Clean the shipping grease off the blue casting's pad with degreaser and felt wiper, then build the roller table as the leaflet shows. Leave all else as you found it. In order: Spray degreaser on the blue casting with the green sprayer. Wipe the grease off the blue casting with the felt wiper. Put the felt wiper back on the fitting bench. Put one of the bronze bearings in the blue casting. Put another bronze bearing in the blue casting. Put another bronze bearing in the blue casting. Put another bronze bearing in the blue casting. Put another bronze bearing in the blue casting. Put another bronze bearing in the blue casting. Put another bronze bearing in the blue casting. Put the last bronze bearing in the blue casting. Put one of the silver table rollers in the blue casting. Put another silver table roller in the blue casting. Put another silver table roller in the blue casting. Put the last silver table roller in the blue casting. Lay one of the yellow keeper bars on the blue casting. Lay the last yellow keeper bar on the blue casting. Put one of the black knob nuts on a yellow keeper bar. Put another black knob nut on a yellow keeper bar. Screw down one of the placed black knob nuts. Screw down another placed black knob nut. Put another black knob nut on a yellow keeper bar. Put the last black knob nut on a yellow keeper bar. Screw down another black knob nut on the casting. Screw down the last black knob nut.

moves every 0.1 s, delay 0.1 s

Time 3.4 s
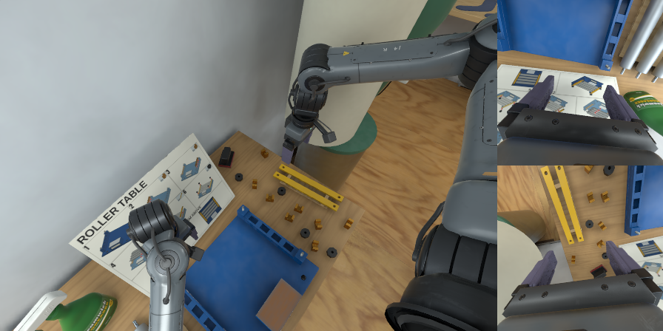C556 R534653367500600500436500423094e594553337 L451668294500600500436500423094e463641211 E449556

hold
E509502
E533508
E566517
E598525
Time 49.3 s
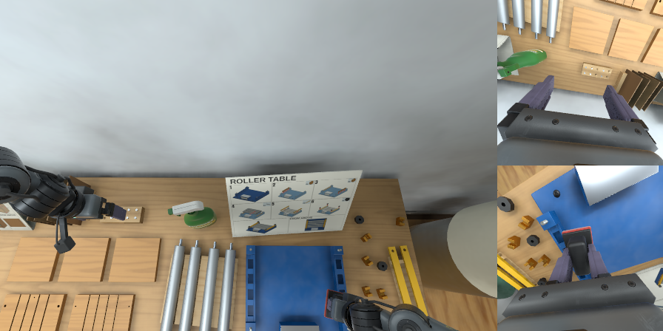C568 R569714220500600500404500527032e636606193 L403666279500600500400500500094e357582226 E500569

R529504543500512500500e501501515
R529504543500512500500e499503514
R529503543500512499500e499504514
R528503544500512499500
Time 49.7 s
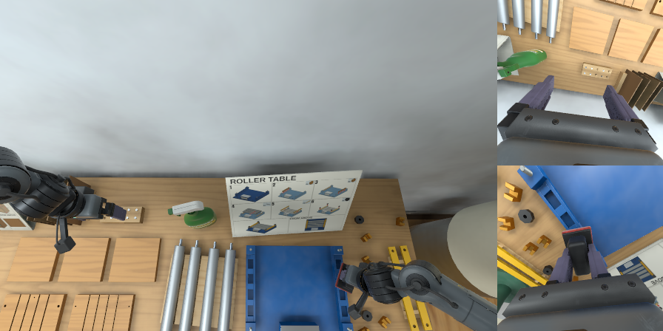C568 R584716242500600500411500546032e636607202 L403666279500600500400500500094e357582226 E500569

R528504544500512500500
R529504544500512500500
R530503544500512500500
R528503543500512500500
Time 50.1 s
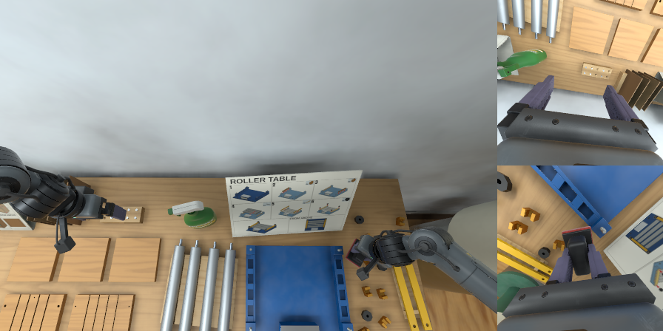C568 R597717261500600499422500562032e634611208 L403666279500600500400500500094e357582226 E500569

R529503543500512499500
R529504544500512499500
R529503544501512500500
R529503544501513500500
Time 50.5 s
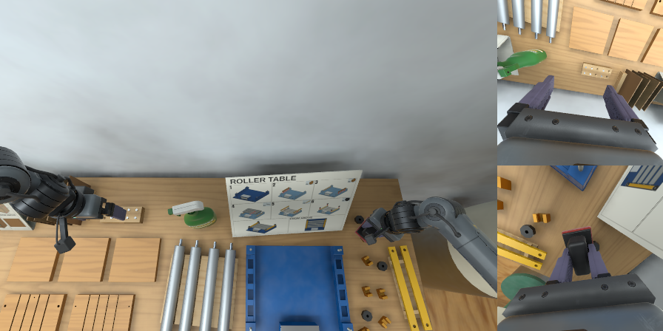C568 R610719281500600500435500576032e629617217 L403666280500600500400500500094e357582226 E500569

R529503544500513499500
R528504543500513499500
R526507539500512499500
R523513534500510499500
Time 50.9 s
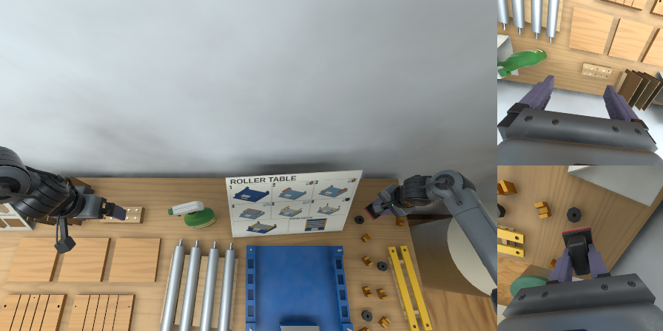C568 R622721299500600499451501587032e622621233 L403666279500600500400500500094e357583226 E500569

R516524524501506500500
R509532513
R504529503500500499500
R502519500
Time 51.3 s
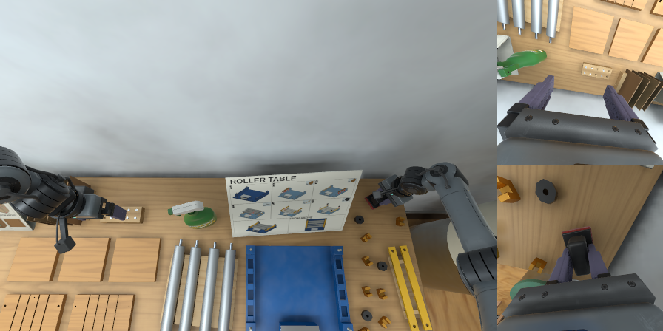C568 R626731306499600500456500590032e614622244 L403666279500600500400500500094e357583226 E500569

R502509500
R501503499
hold
R500500499
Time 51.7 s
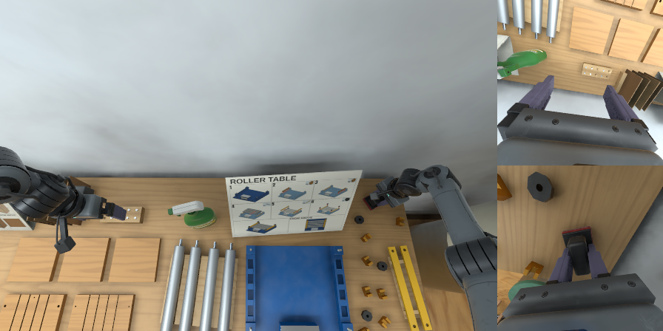C568 R627735306500600500455500590032e610623247 L403666279500600500400500500094e357583226 E500569

R501500500500500500526
hold
hold
hold
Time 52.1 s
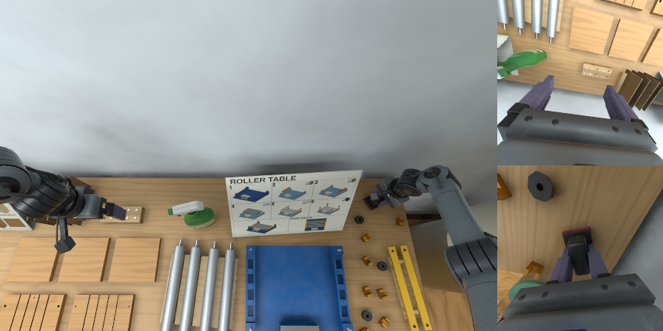C568 R627735306500600500456500590032e610623247 L403666279500600500400500500094e357583226 E500569

hold
hold
hold
hold
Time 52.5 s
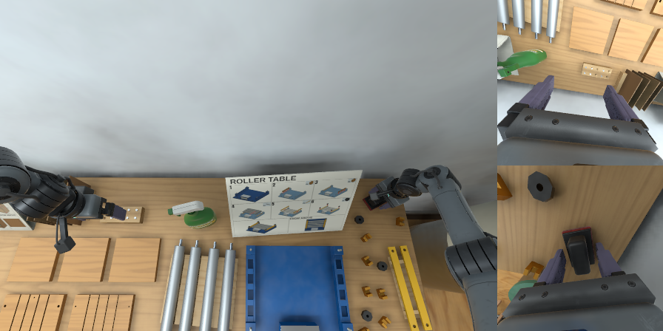C568 R627735306500600500455500590058e610623247 L403666279500600500400500500094e357583226 E500569

R500498500
R500492500
R500483500
R500468500
R500456500
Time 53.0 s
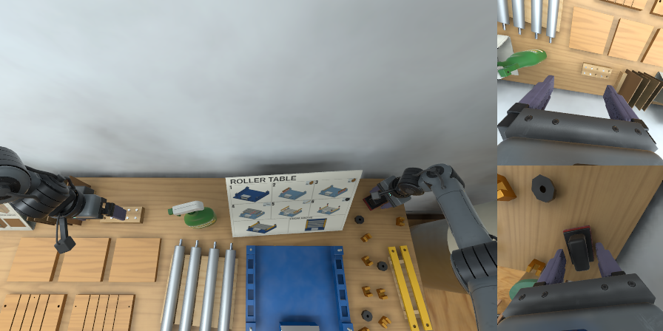C568 R627731306500600500455500590058e613623244 L403666279500600500400500500094e357583226 E500569

R501450500e524483486
R500452500
R500463500
R499477500
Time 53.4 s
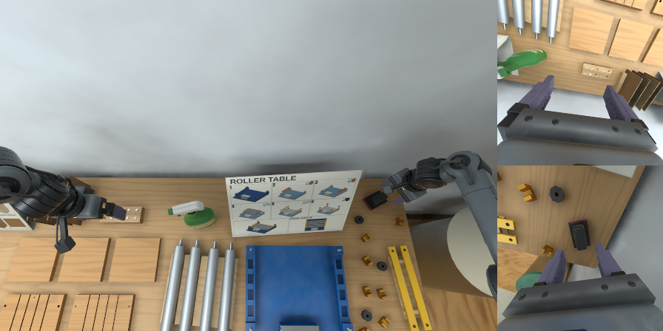C568 R627709306501600500455500590058e624615237 L403666280500600500400500500094e357583226 E500569

R499489500
hold
hold
hold
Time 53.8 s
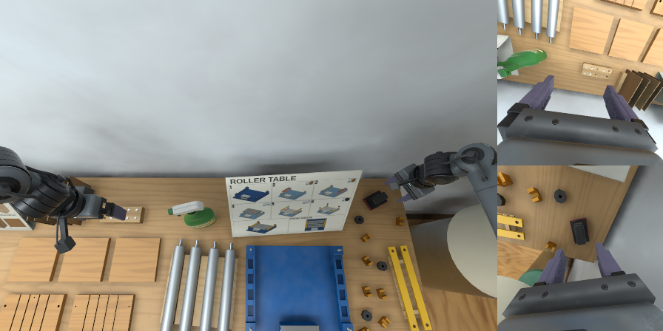C568 R627704306500600500455500590058e625615237 L403666279500600500400500500094e357583226 E500569

B496498500
B486491500
B473483500
B465479500
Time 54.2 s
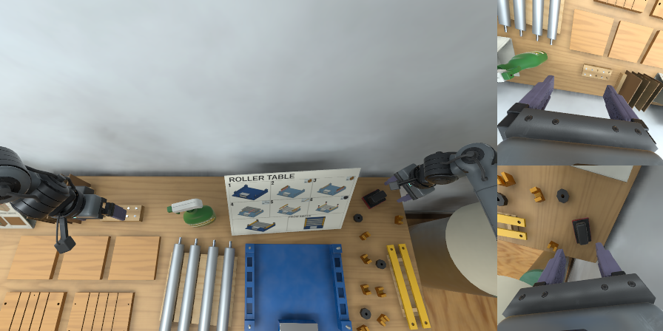C569 R630705301500600500455500589058e629615231 L406666274500600500400500500094e361583221 E500569

B465479500
B474484501
B488493501
hold
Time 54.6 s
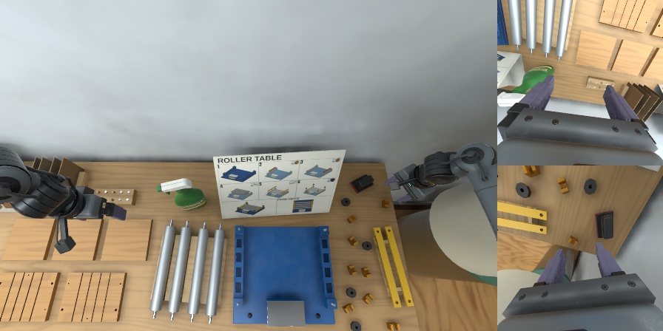C569 R626703305500600499455501589058e624612237 L403664276500600500400500499094e357580224 E500569

R498500503
hold
hold
hold
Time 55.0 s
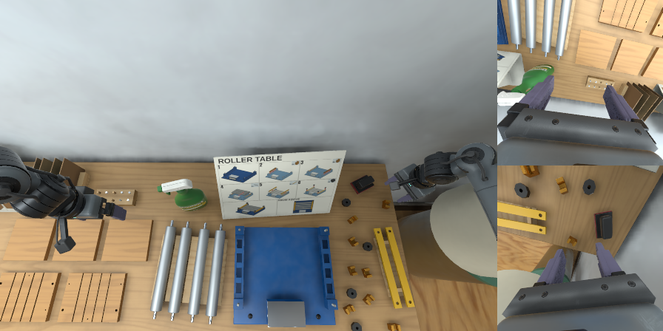C568 R626703306500600500455500589058e624613236 L402664278500600500400500499094e357581224 E500569

R500501496500497500482
R499502490500493500500
R499503484500489500500
R499504481500486500500
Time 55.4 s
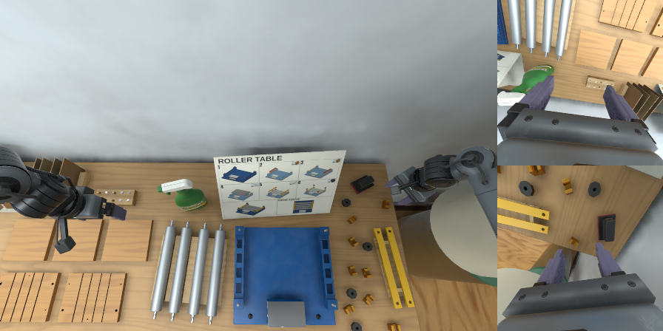C568 R625703302500600500446500584057e626612233 L402664278500600500400500499094e357581224 E500569

R499505478500484500500
R499505475500483500500
R499505475500482500500
R499506475500482501500
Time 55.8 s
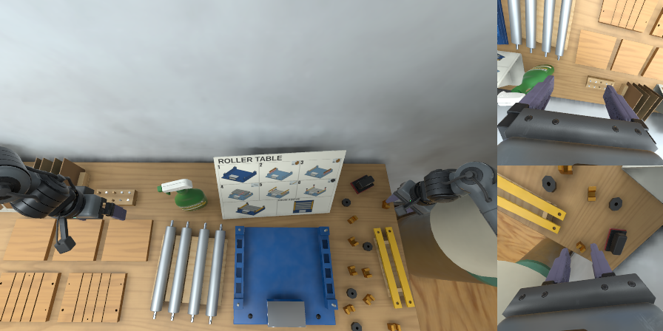C568 R625706292501600500426501568040e631609224 L402664278500600500400500499094e357581224 E500569

R499506475500482501500
R499505475500482500500
R499505476500482500500
R499505475500482500500
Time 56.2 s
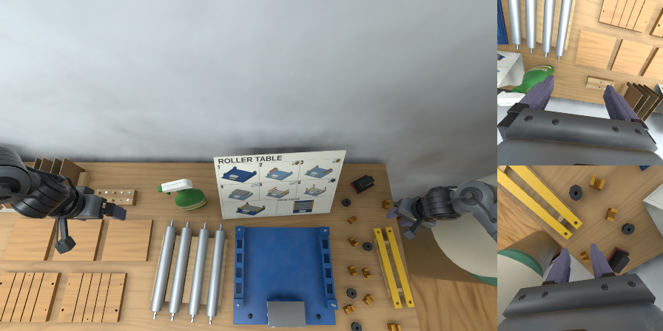C568 R624708282500600500412500548040e634606218 L402664278500600500400500499094e357581224 E500569

R499506475500483500500
R498506475500483500500
R498505476500482500500
R499505475500482500500
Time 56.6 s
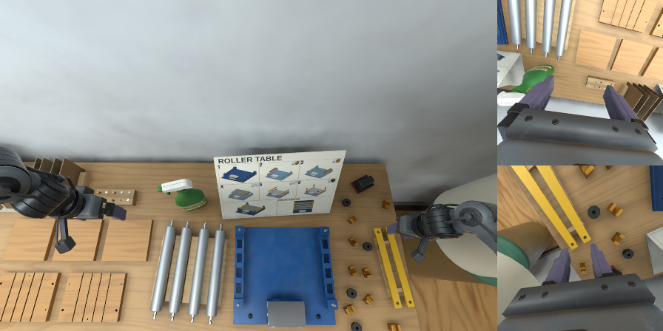C568 R624711270501600500402501519040e639598211 L402664278500600500400500499094e357581224 E500569

R499505475500482501500
R499505475500482501500
R499505476500483500500
R499506475500483500500
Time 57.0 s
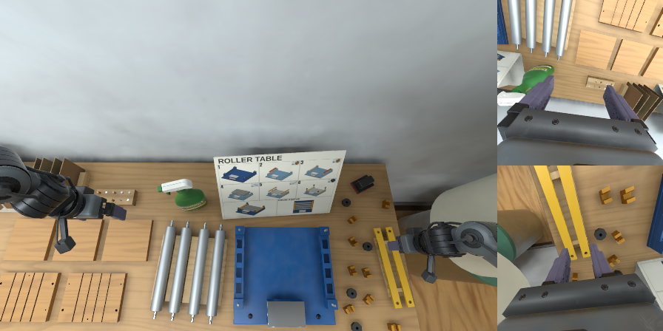C568 R623713258500600500400500491040e642592208 L402664278500600500400500499094e357581224 E500569

R499506475500482500500
R499505475500482500500
R499505476500482500500
R499505475500482500500
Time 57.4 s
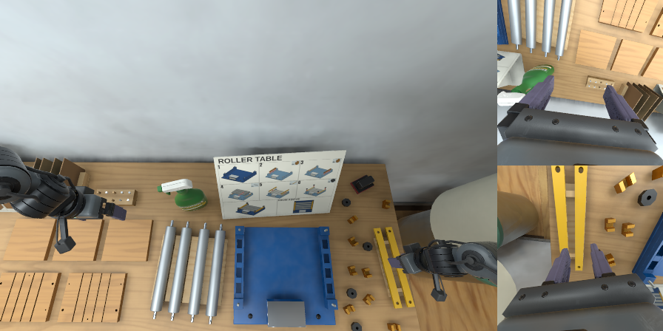C568 R623715247500600500407500464040e643586206 L402664278500600500400500499094e357581224 E500569

R498505475500482500500
R499506475500482500500
R499506475500483500500
R498505475500483500500
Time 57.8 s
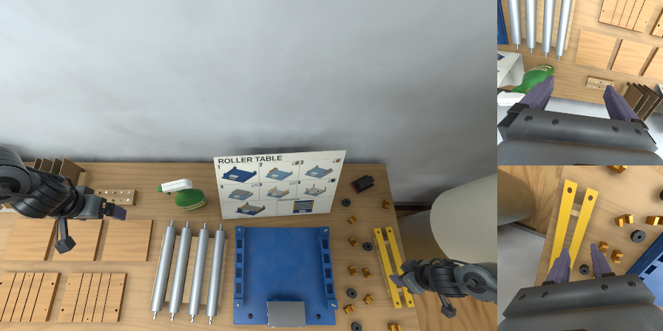C568 R623718238500600500418500443040e644583205 L402664278500600500400500499094e357581224 E500569

R499505475500482500500
R499505476500482500500
R499505476500482500500
R498506475500482500500
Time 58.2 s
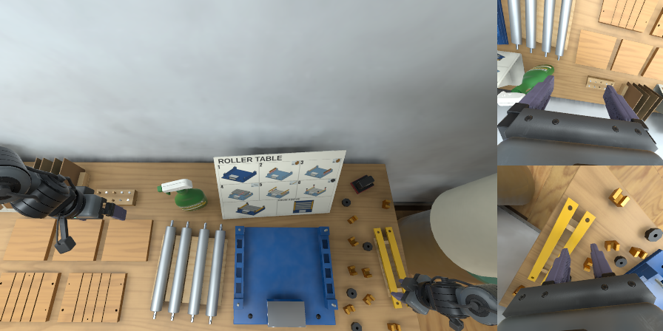C568 R622720225500600500440500420040e645581204 L402664278500600500400500499094e357581224 E500569

R498506475500482500500
R499505475500483500500
R499505475500483500500
R499505475500482500500
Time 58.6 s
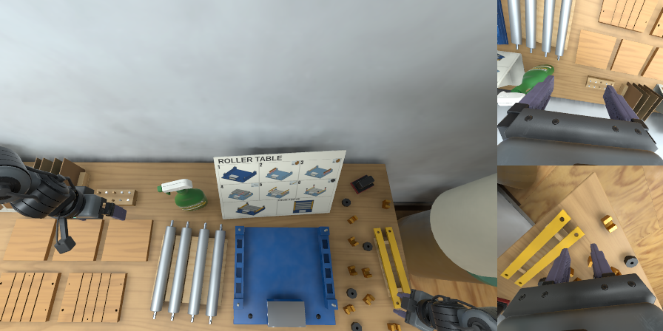C568 R621722214501600500463500407040e645581202 L402664278500600500400500499094e357581224 E500569

R498506475500482500500
R499506476500482500500
R499505477500483500500
R499504479500485500500
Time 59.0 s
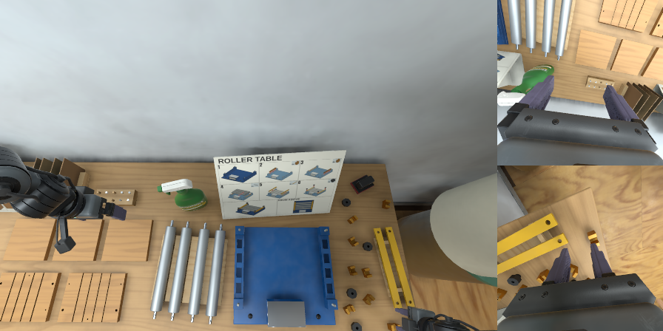C568 R621725205500600500487500401040e644582200 L402664278500600500400500499094e357581224 E500569

R499503483500489500500
R499502488500492500500
R500501494
R500501498500499500500
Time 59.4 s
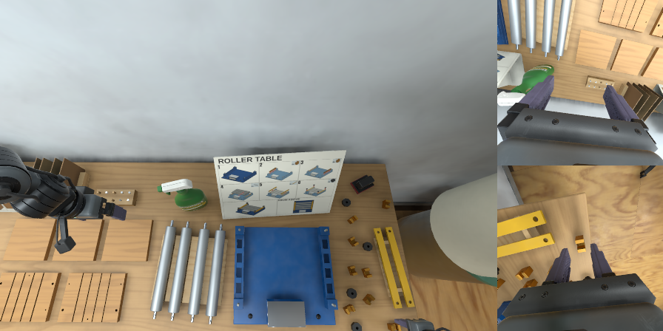C568 R621726198500600500503500400040e644583198 L402664278500600500400500499094e357581224 E500569

hold
hold
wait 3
R500504501
R500509501500499501500
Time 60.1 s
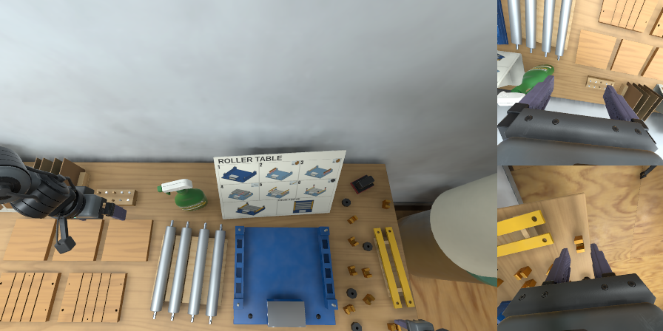C568 R621726198500600500503500400040e644584198 L402664278500600500400500499094e357581224 E500569

R500515501
R500518501
R499516501
R500511500500500500468
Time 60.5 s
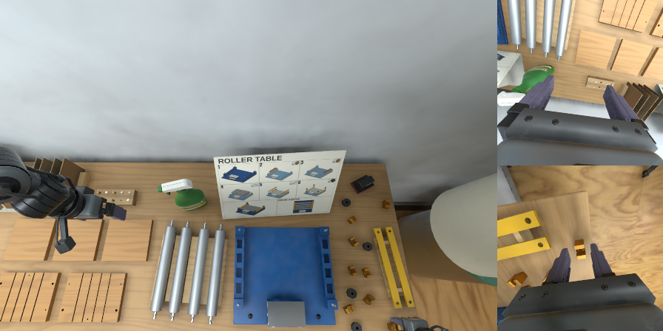C568 R620734199499600500504500400040e641591195 L402664278500600500400500499094e357581224 E500569

R501506500
hold
hold
hold
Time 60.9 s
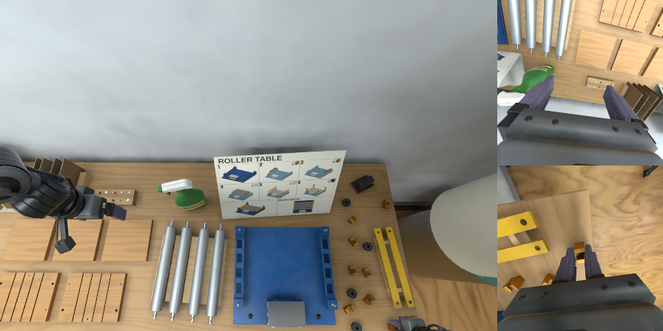C568 R621735199499600500504500400018e641592194 L402664278500600500400500499094e357581224 E500569

hold
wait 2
R500492500
R500482500
R500467501
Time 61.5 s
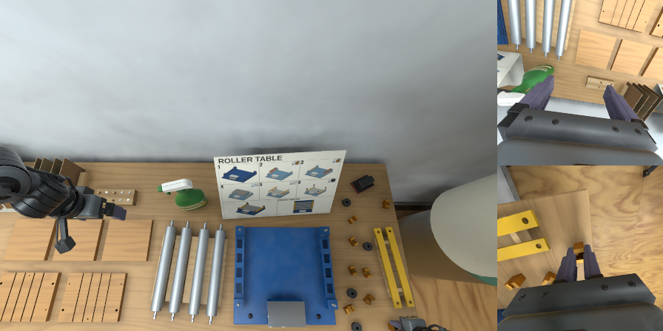C568 R621732199500600500504500400018e642588196 L402664278500600500400500499094e357581224 E500569

R496456501
R485460504500502501500
R472471506500506501500
R466483507500511500500
